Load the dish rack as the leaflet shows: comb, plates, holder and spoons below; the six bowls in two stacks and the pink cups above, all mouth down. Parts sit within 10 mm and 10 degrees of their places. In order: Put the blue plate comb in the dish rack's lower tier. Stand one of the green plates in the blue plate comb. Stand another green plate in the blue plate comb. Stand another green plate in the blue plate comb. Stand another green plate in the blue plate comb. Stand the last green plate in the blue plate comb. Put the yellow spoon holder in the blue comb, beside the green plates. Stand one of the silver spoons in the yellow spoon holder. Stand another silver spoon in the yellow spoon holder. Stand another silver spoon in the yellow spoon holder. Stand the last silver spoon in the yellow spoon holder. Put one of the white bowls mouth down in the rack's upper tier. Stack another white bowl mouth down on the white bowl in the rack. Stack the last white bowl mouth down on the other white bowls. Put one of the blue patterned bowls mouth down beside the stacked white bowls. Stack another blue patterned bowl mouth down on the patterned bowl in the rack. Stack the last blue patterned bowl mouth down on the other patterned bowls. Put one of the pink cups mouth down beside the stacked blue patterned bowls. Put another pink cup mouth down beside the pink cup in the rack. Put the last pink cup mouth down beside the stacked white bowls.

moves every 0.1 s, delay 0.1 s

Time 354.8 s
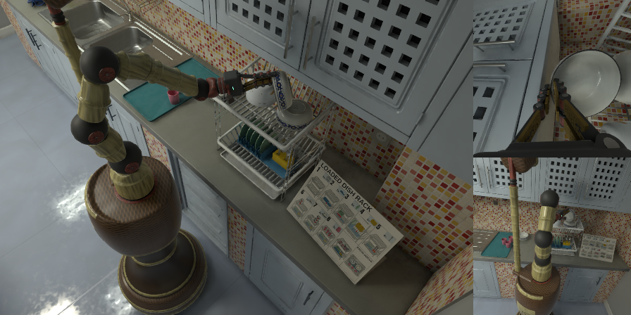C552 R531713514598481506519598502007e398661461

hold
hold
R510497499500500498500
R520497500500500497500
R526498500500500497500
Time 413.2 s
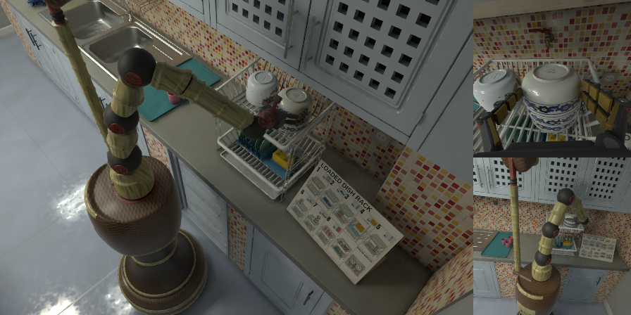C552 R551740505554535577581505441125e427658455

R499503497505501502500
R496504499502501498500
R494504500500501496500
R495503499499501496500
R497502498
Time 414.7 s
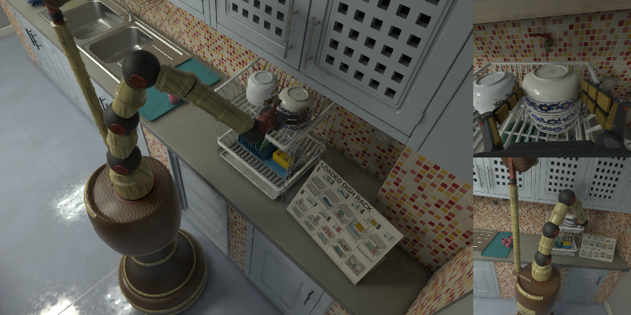C552 R553741507556529578581503441124e430660455

hold
R497501500500500500504
hold
hold
R498500500499500501500
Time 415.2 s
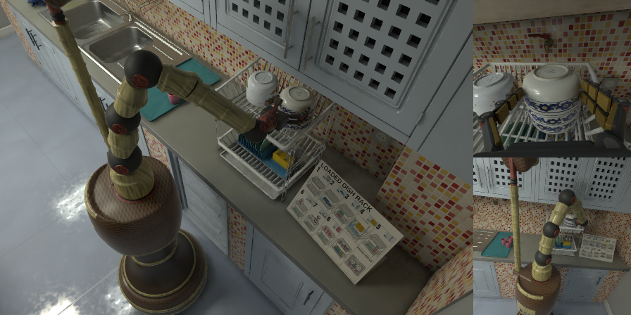C552 R554741507556528578581503441123e431660455

hold
hold
hold
R498500501500500500510
hold
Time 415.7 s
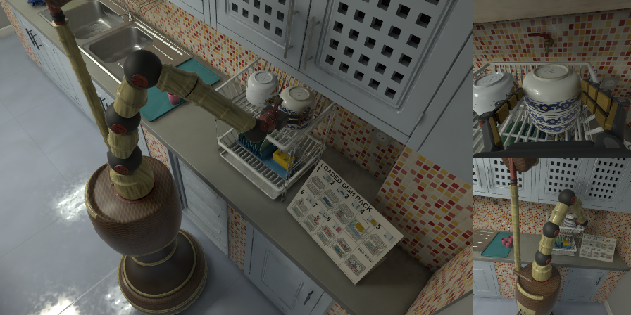C552 R554741507556529578581503441123e430660455

R498499500
hold
R496496496
R493492492
R488486485
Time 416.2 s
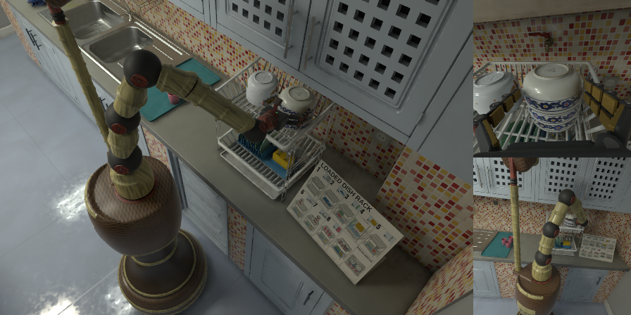C552 R553741507556529578581503441132e430660455

R484480480
R484479479
R487482482
R492488489
R496494496
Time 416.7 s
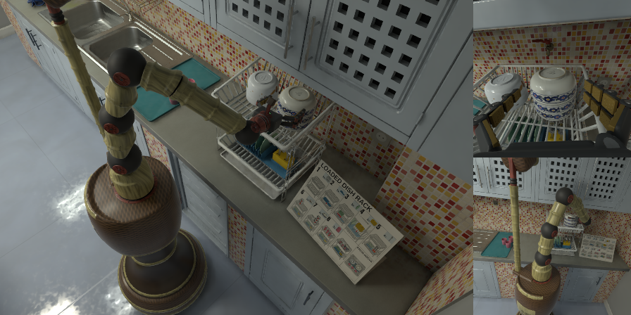C552 R546733498556529578580503441132e421657453

hold
hold
hold
hold
R498497499
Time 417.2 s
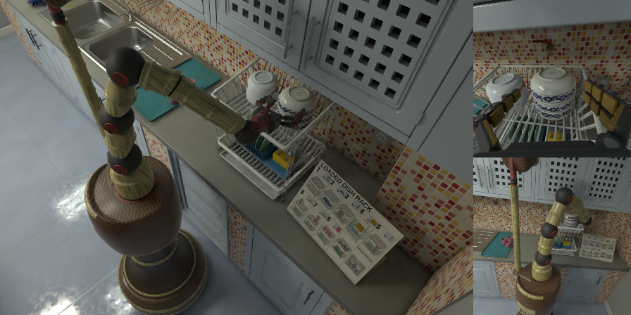C552 R546732497556529578581503441132e419656453

hold
hold
hold
R488499507500499499460
R476500515500498497460
R463499523499497496460
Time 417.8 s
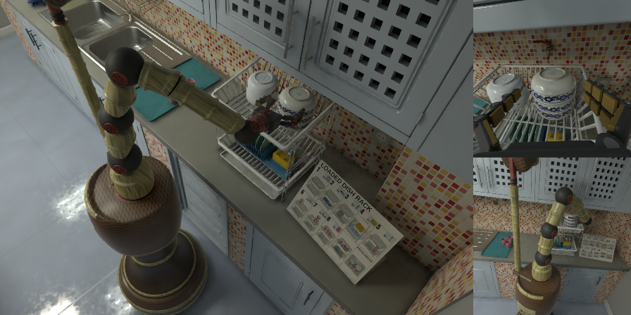C552 R544732498556529578581502441132e418656453

R456499528499496495500
R453499531499495494500
R454500531499494494461
R454499530498494494500
R454499530498493494500
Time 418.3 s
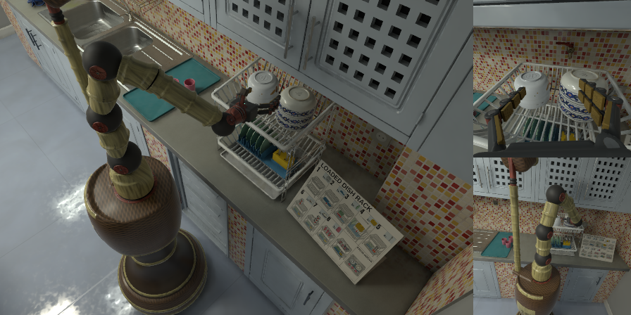C552 R523732512553525581584493447110e402654456

R454497530497492494500
R454497530497491494500
R454498531497491494500
R455501531497491494500
R456502531497490494500
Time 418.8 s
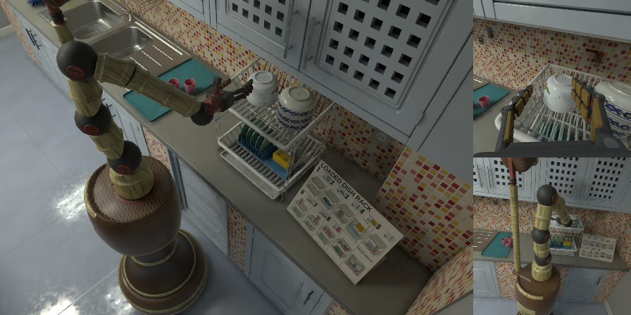C552 R498732529546523586589480458088e385654455

R456505531497490495500
R457508532497490496500
R457512532497490497500
R459517532498490498500
R461521531498490500500
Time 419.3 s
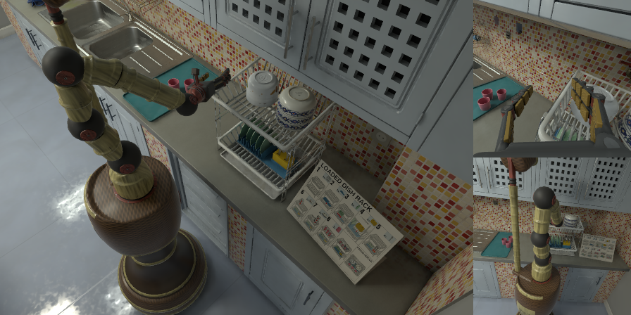C552 R475737546533525591592470474088e378655450

R463524530499490501500
R465528530499491502500
R467532529500492503500
R468533528501492504500
R470535527501492505500
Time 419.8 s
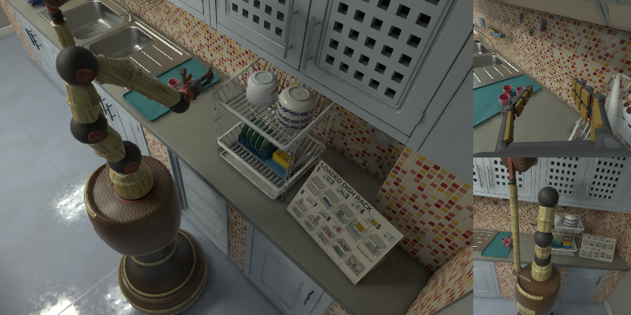C552 R458749561520528594595471488088e388655454

R472537527501492505500
R474540526501491505500
R475541526501491505500
R477541525501491506500
R478542525502491506500
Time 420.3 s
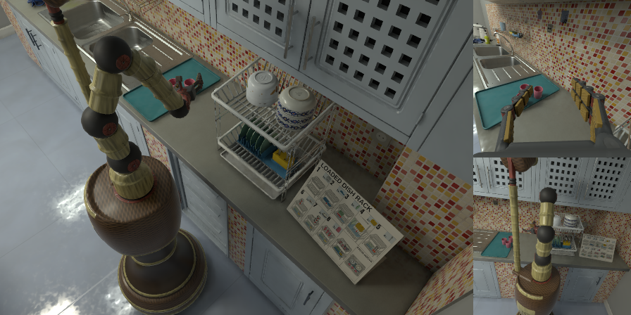C552 R442772577503527596598480503088e408661474

R479543524502490506500
R480544524501490506500
R482544524501488506500
R483545524501487506500
R485545525501486506500
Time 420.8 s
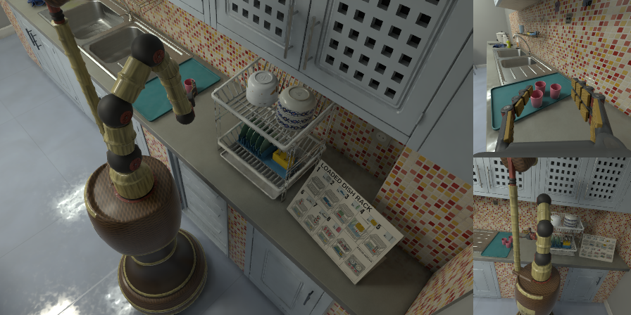C552 R431795591482525595597489521088e426678501

R485545525500485506500
R487544525500483505500
R488543524500483504500
R491535520500486503500
R494526514500489502500
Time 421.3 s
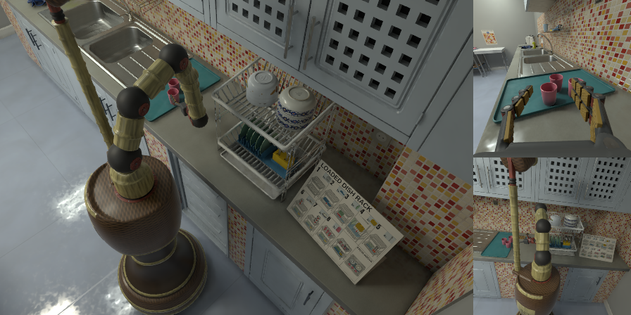C552 R424819606454521586588498548088e441703524

R497513506500494501500
R499504500
Re490507487
R499498499
R499499501499500500496
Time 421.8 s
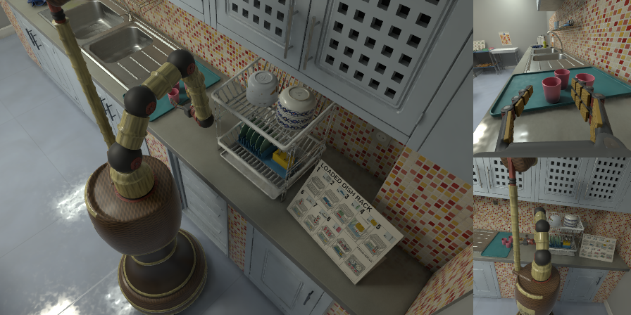C552 R422826609445520581583500556088e444712529

R497505504
R493511506500500500500
R489518510
R487521513
R486521515
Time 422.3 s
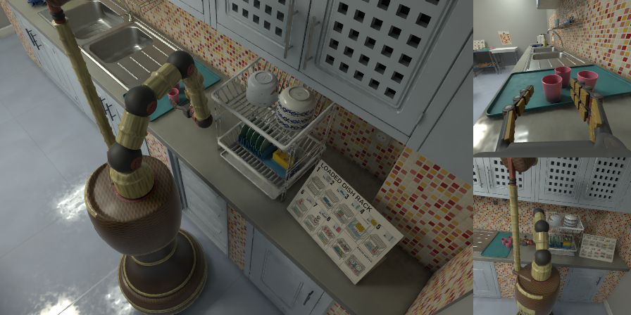C552 R420831613445521581582500557084e443716533

R486518515
R486513516
R487509516
R487506517
R488506515
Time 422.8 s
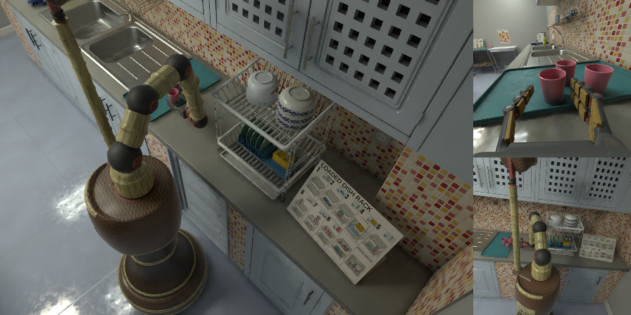C552 R413840622444521581582500557084e438726541

R493502510
hold
hold
R499498498500500500466
hold
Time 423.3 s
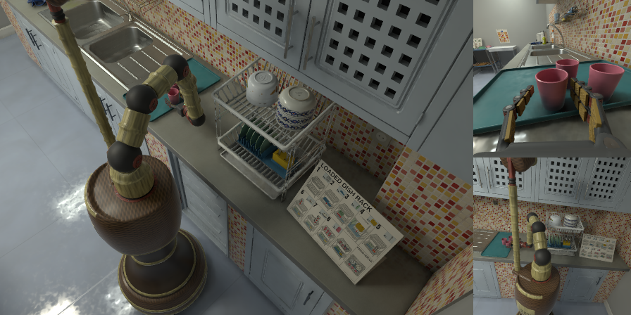C552 R410842627445521581583500556084e435728543

hold
hold
hold
hold
hold
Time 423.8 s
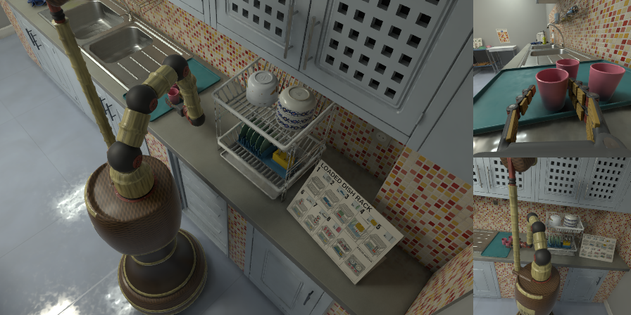C552 R409842627445521581582500557076e435728544

hold
hold
hold
R500497498
R501493497
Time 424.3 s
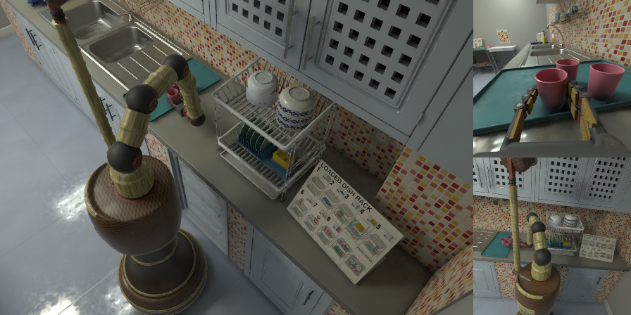C552 R410842627445521581582500557058e435728543

R501488496
R502483495
R502479495
R502480495
R502485495
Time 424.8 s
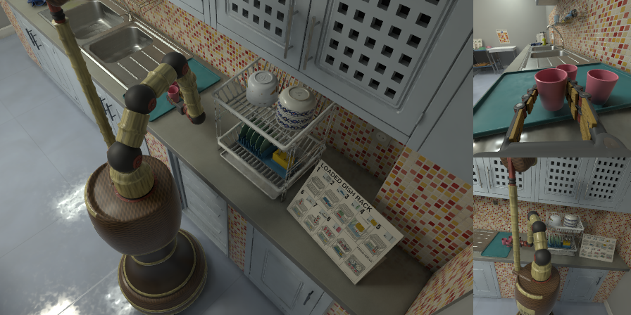C552 R411837625445521581583500556058e435722541

R501492497
hold
hold
hold
hold
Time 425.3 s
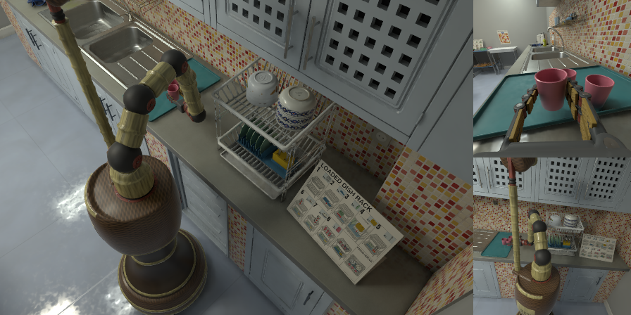C552 R411833624445521581582500557058e435719539

hold
R500497498
R501498498
R501498498
hold
hold
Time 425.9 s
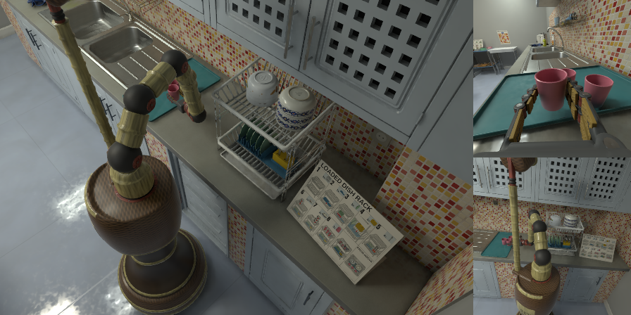C552 R412833624445521581582500557058e436719539

hold
R503495487500500495500
R507491474500500490500
R512486460500500486500
R514485451500499483500
R516484448500499481500
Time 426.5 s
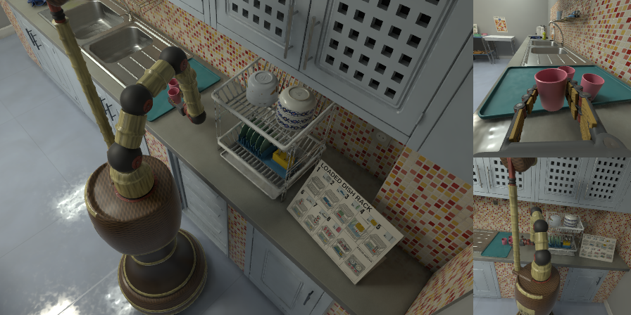C552 R416830612449529581582488556058e436711532

R517485448500499480500
R517485449500498480500
R517485448500498480500
R519485449500498480500
R520485449500498481500
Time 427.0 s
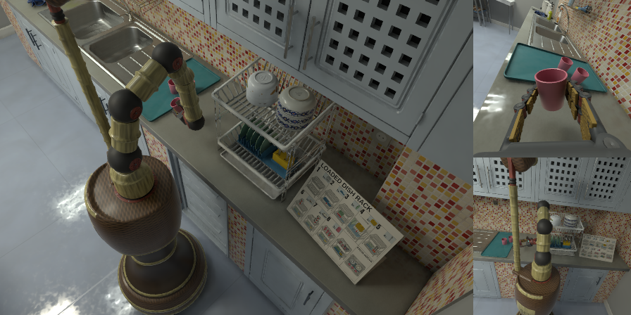C552 R425822585462545581571459557058e436692511

R521485449500498481500
R522485449500499480500e492474458
R523486450500499480500e491477459
R525486450500498480500e489480459
R527487451500498480500e488484460
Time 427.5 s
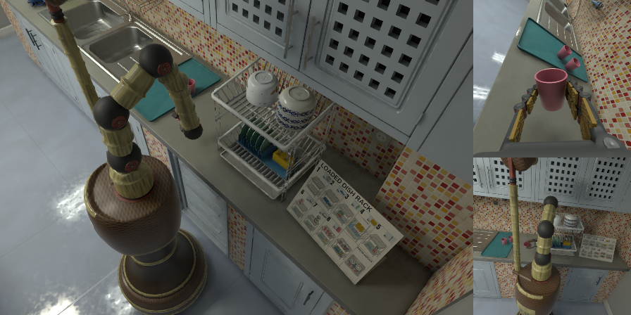C552 R437815558478555581551436558058e432678488

R528487452501498480500e488487463
R529489452501499481500e489491466
R531490453500499481500e489493469
R532491454500499480500e492494472
R534492454501498480500
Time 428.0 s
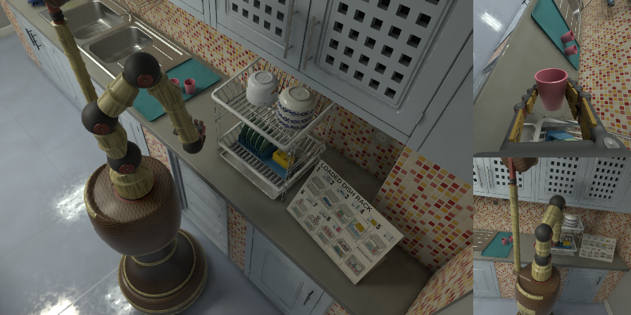C552 R451810536494558581527423557058e426671468

R535493454501499480500
R537494455501499480500
R537496456500499480500
R538498456500499480500
R538500457501500480500
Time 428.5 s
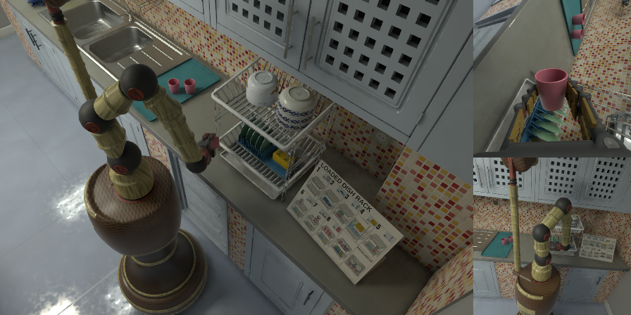C552 R472808510514554583493417556058e426672455

R538501458502500480500
R539502458501500480500
R539504458501500480500
R539506458501500480500
R538507458501500480500
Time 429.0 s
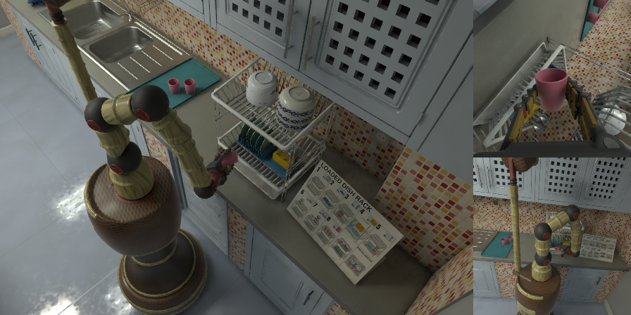C552 R492809488531543585464423553058e434681443

R538509459501501480500
R537510459502501480500
R536511460502501480500e529536468
R536512460502501480500
R536514460502501480500
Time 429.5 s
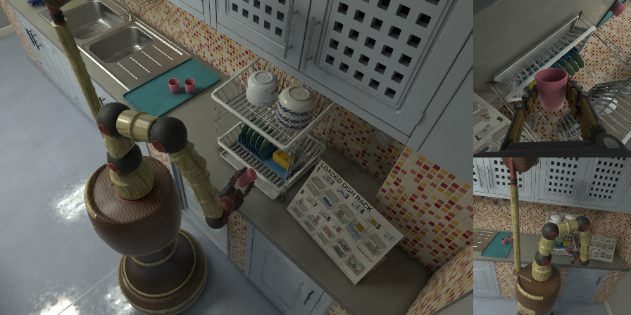C552 R512815466543527586439439550058e447698426

R534515460502501480500
R533515460501502480500
R533516460501502480500
R532517460502502480500
R531518460502502480500
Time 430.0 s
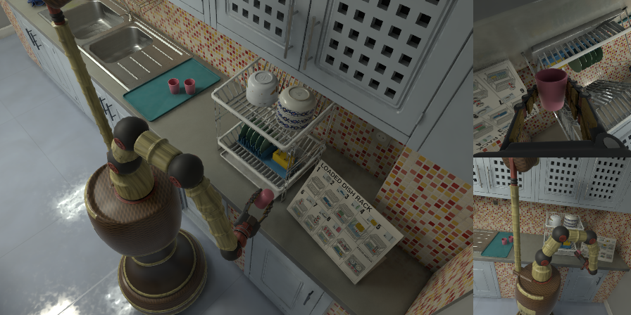C552 R531824445549507587421463548058e459721411

R531518460502502480500
R531518460502502480500
R530519460502502481500
R528520462502502482500
R521521472502502486500
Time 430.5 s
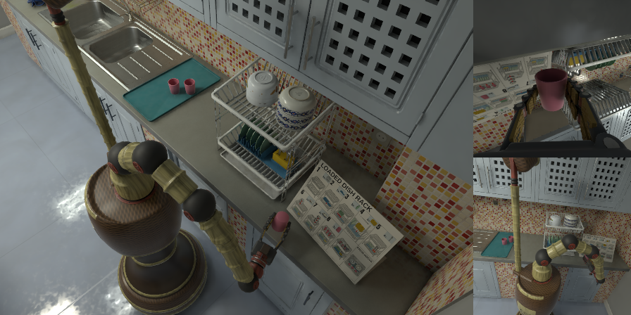C552 R548834423549486586413491548058e467753399

R512521483501502491500
R504518494
R500514499500502499500
R499508501
hold
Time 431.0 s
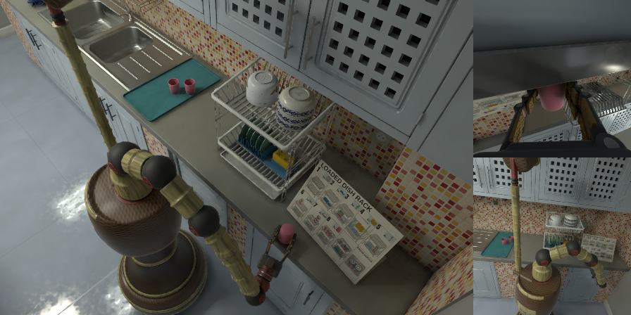C552 R553844417549479585413500550059e470773395

hold
R499498500500500500521
hold
R499497501
R499497501498500500500
R499495501493499503500
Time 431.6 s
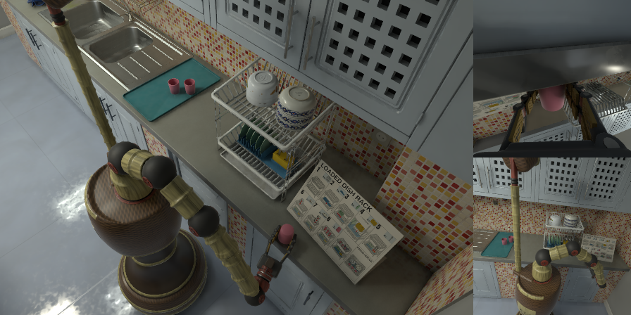C552 R553844417549479585413500550064e470774395

R499492500488499507500
R499490500485500508500
R498491501485500509500
R499492501484499509500
R499492501484499509500
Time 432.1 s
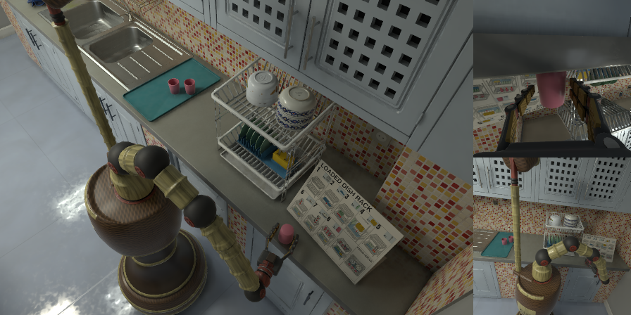C552 R553841417550505586414500550080e468757396

R499492501484499509500
R499492501485500509500
R499492500485500509500
R499494501484499509500
R499494501484499509500
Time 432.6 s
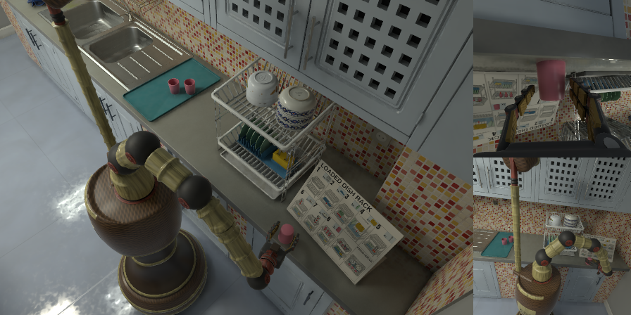C552 R553838417547536581414500550080e465736401

R499494501484499509500
R499494500485500509500
R499494501486500508500
R499496501491500505500
R499497501
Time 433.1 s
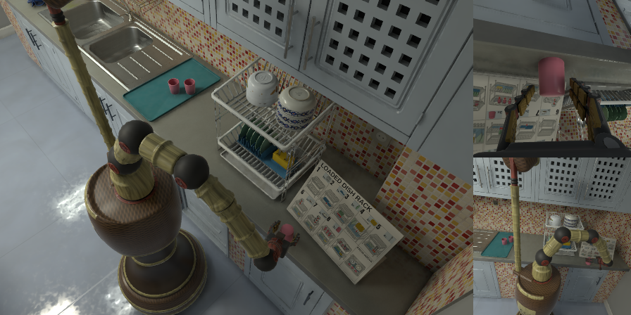C552 R553836417539563567413500550080e463720409

R499499500499500501500
R499498499500500500466
hold
R498498501
hold
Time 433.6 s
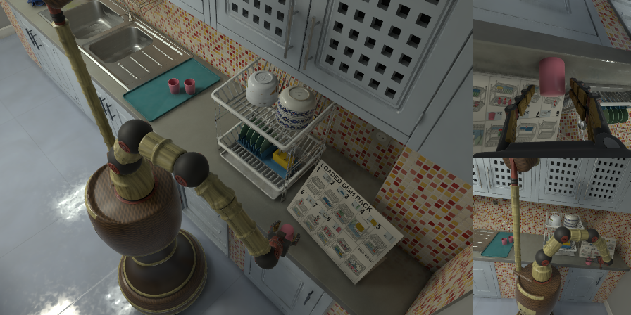C552 R553836417538564567413500550080e463719410

hold
hold
hold
hold
hold
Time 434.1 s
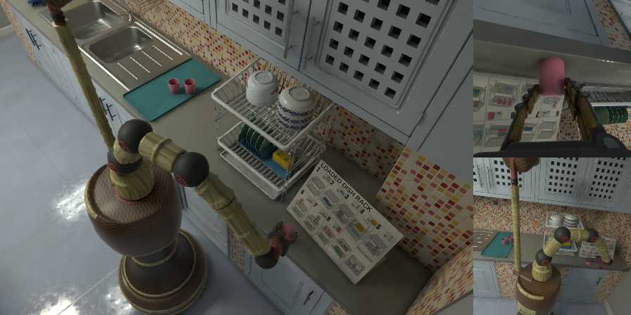C552 R553836417538564567413500550056e463719410

hold
R499497501
R499493501
R498487500
R498481500
R499478500
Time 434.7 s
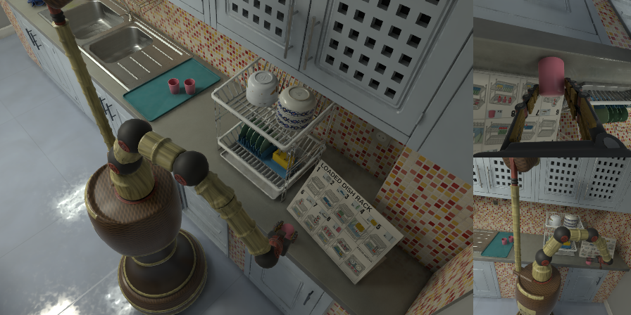C552 R553834417539564567413500550056e462717411

R499480501
R499484501500499500500
R499490501
hold
hold
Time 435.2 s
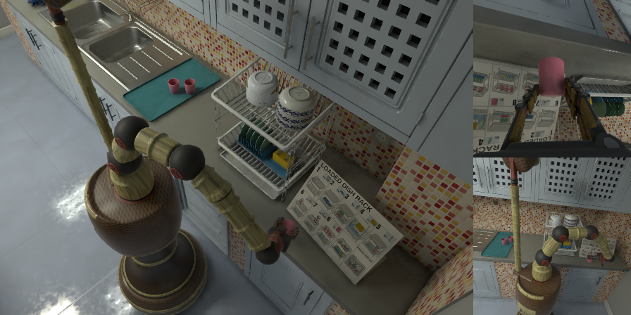C552 R553826417538564567413500549056e460712412

hold
hold
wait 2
R498498502
hold
hold
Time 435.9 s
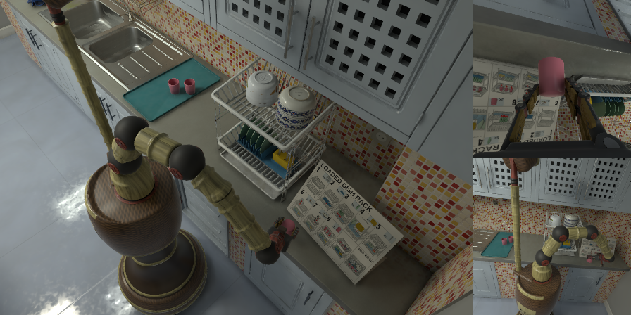C552 R553826417538564567413500549056e460712412

R499498501
hold
R499494502500501500500
R498483506
R496469510500502500500
R495456514500503500500
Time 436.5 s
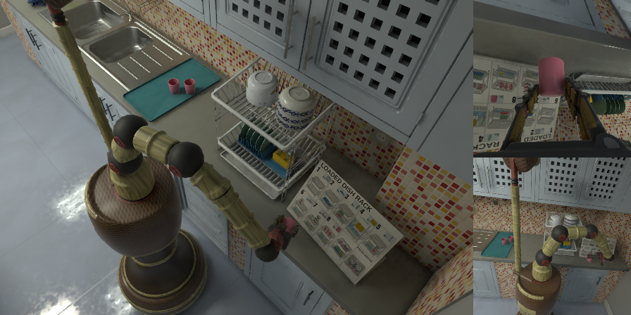C552 R553822419539564566414500551056e459710414

R496449517500504499500
R497446517500504499500
R498447516500504500500
R499447516500504500500
R501447516500504500500
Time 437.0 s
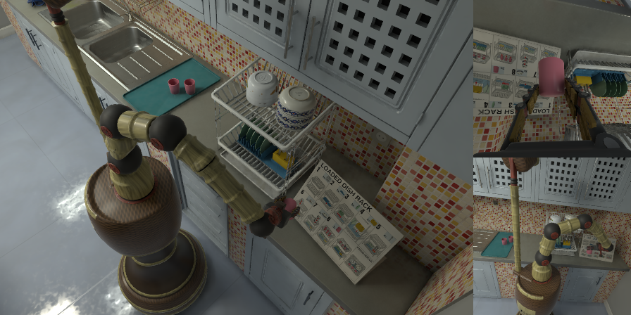C552 R551796427545564562418501558056e447692424

R502446515500504499500
R503446515499505499500
R504446515499505498500
R505447515499505498500
R505447515500505498500
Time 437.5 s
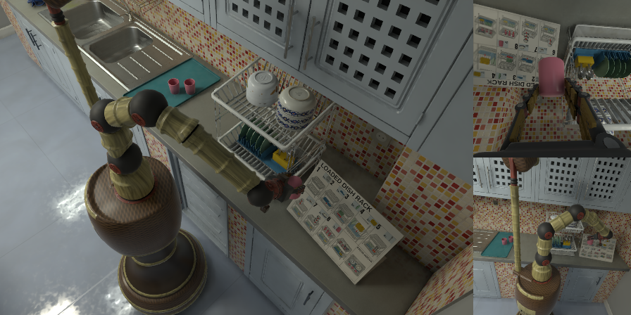C552 R553769435552564557424504565056e434678435

R505447516501505498500
R503447518501505498500
R500449522501505498500
R496450525502505497500
R493454529503504498500
